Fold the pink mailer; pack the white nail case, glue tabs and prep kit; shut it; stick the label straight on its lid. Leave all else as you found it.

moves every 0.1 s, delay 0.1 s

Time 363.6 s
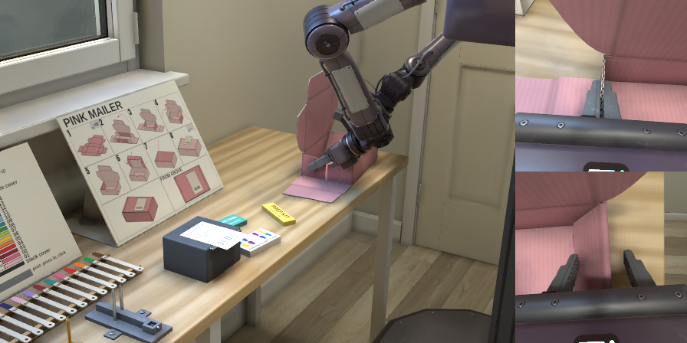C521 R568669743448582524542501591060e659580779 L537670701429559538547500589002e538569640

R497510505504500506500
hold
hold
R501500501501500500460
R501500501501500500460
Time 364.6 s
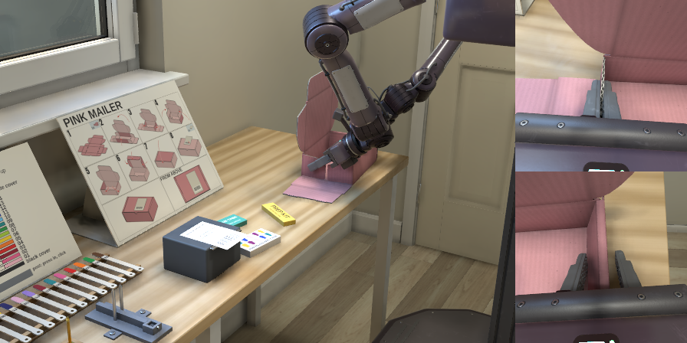C521 R567672744442577526542501591030e656581778 L538670701429559538547499588002e538569640

hold
R503501503
hold
hold
hold
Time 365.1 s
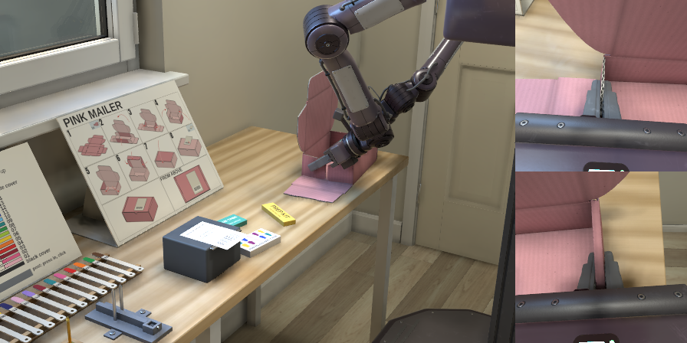C521 R567672746442577528543500590009e656580778 L538670701429559538547500589002e538569640

hold
R500501497500499500500
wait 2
R500503497500499500505
R500506497
R500509497
R500511497
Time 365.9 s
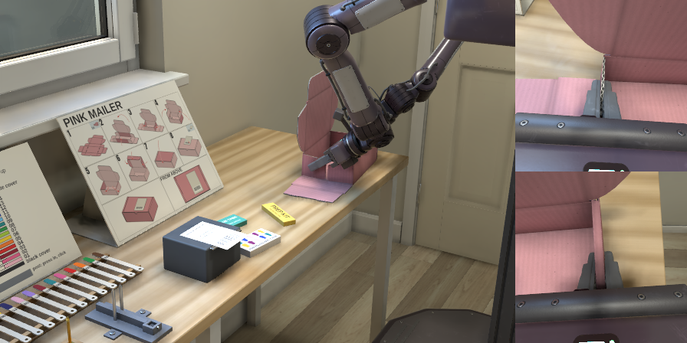C521 R567672746442576528543500590009e656580778 L538670701429559538547500589002e538569640

R500514497
R500512497500499500505
R500507497
R500502497
R499500497
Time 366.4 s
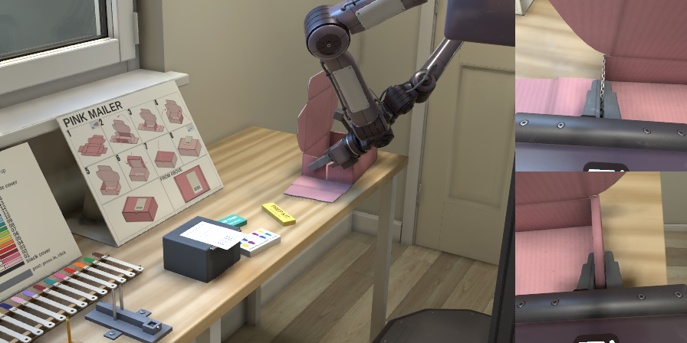C521 R567673746443577528543499590009e656581778 L538670701429559538547500588002e538569640

L499505499
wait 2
R499500497500499501490 L499501499500501500524
L499498499
L499497500
hold
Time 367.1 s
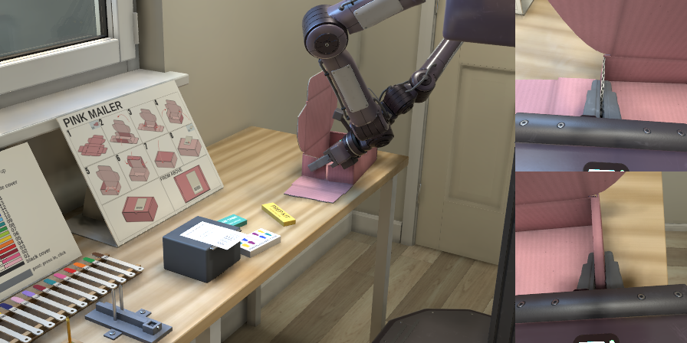C521 R567673745443577527543500591009e656581778 L538670701429560538547500588002e538569640

hold
L501496500
L505481497
L509468493500500499496
L506469483501501494500e487482474
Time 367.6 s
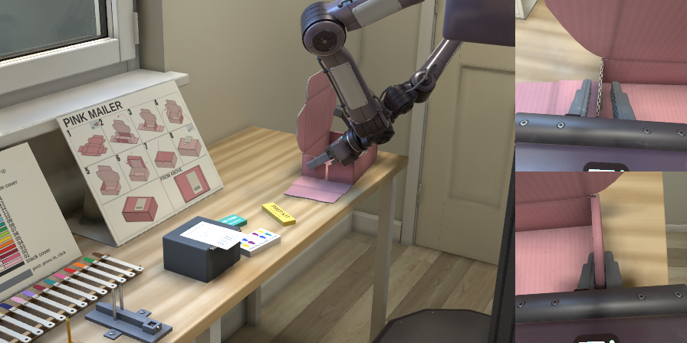C521 R567673745443577527542500591009e656581778 L538666701429559538547500588026e536566640

L502478473503502489492e487484451
L497490467505503485500e493486432
L494499466505503483487e503488419
L494502465505503483500e512486418
R501501499500500501500 L495502466505503483496e519484427
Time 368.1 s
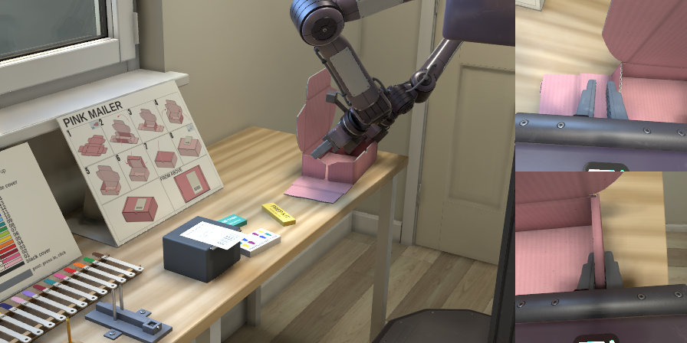C521 R567673745443577527542500591009e656581778 L539656687445571544549484586013e532557611

R501501500499500502500 L495502466505503482500e523480437
R501501500498500502500 L495502466505503482500e525479446
R501501500495500503500 L495502466504503482500e525482457
R501501501492500505500 L494502466504503483491e523484466
R502501501491500505500 L495501465504503482500
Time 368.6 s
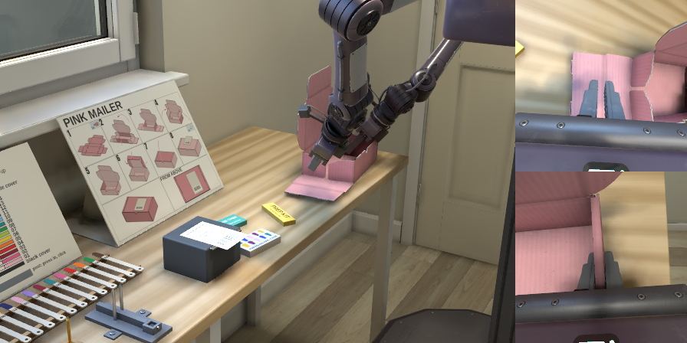C521 R567673745441577524542504591009e657580778 L536657668473580554544461581009e545547579

R502500501492500505500 L495501468504503483500
R501500501495500504500 L497500481503502490500
hold
R501501500
hold
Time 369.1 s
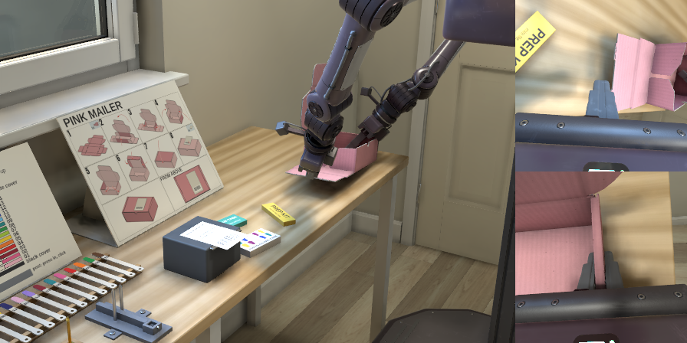C521 R567673745437576515542517589009e661578780 L534658656494580559536447576000e551541570

hold
L501499500
L501504503
L501514510
L501520514
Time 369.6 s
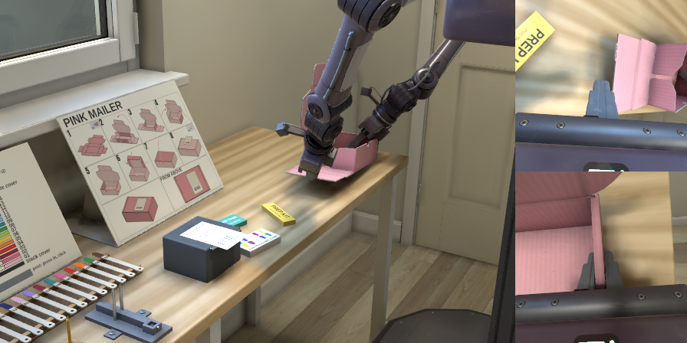C521 R567673745437576515542517589009e661578780 L534660657493580559536447577000e551542571

L501521515
L502517515500499500500
L504511514
R501501500501500501500 L504503510
R501501500502500500500 L504496505501500499500
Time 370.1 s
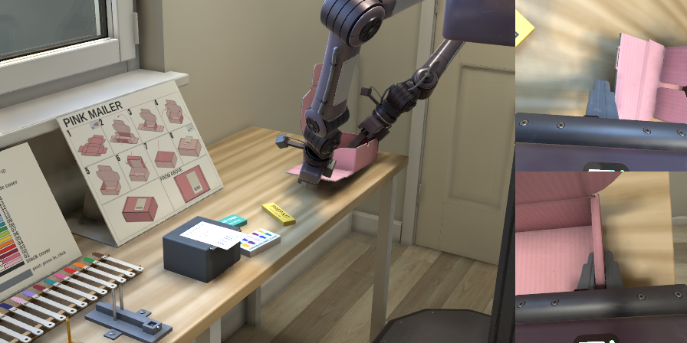C521 R567673745437576515542517589009e661578780 L534669665493580559536447577000e545550580

R501502500504500499500 L503492505503500499500
R501502500505500499500 L504490506504500499500
R500502500505500499500 L506489509504500498500
R500503499506500499500e489504497 L507488513505500497500
R500503499507500499500 L508489516505501498500e496500505
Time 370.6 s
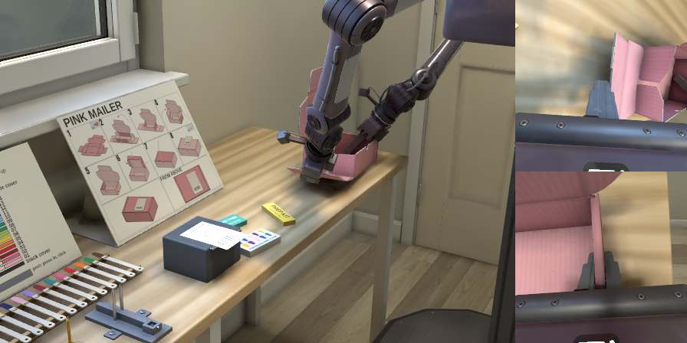C521 R567673745440577521542508590009e659580779 L536664668495577564534441574000e545549579

R500504499506500499500 L509490518505500498500
R500504500505500499500 L510487519503500498510
R501504500 L509481517499500500507
L509479517495500503518
L510482520491500505500
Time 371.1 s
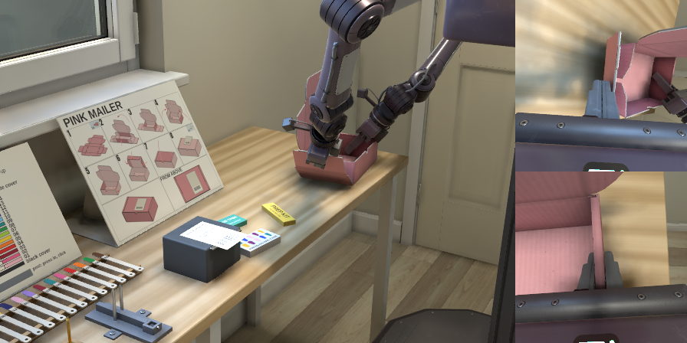C521 R567673745443578527542500591009e656581778 L540657677497575566533438572007e544548580

L511487523488500505524
L512491524488500505500
L512495524487501506531
L512501523486501507500e479507546
L510506520486500507517e482510552
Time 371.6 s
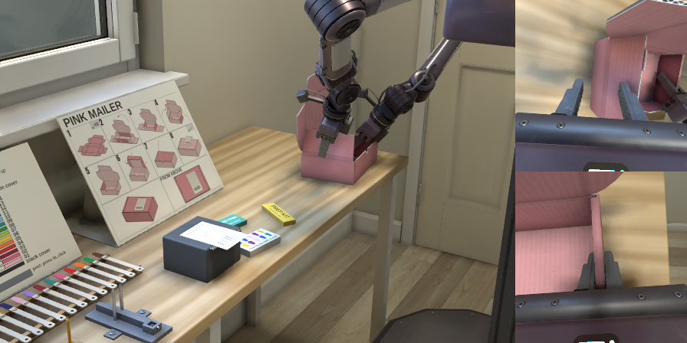C521 R567673745443578527542500591009e656581778 L546652689489587548539460583050e537550591

L508511515485500507500
L506514511486500507509
L504516507487500506500
L503516504489499507500
L501515502493499511500e507522525
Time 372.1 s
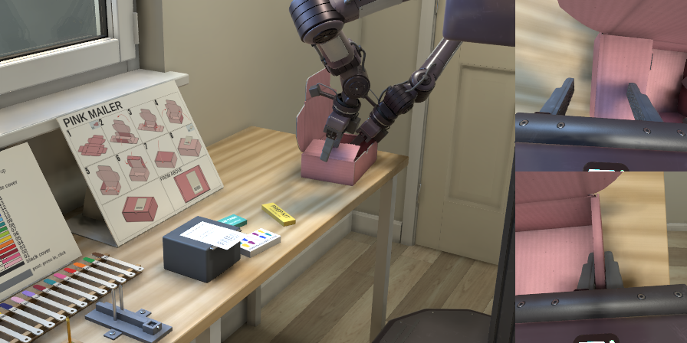C521 R567673745443578527542500591009e656581778 L549658696477594525542487590072e531557616

L499515500497499514500e510524513
L498515499500499515500e510521507
L497516499502500514495e506512508
L496517500504500512500e502504512
L494517499505500511488e501501516
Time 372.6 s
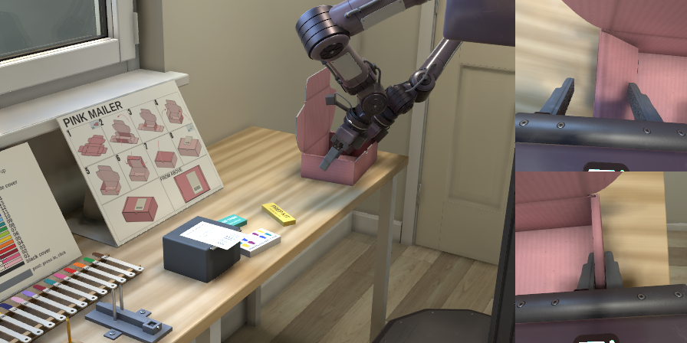C521 R567673745443578527542500591009e656581778 L548666697453585523542499591072e535567625

L493517499504500511500e502502519
L493513499503500509500e503502517
Le501500508
hold
hold
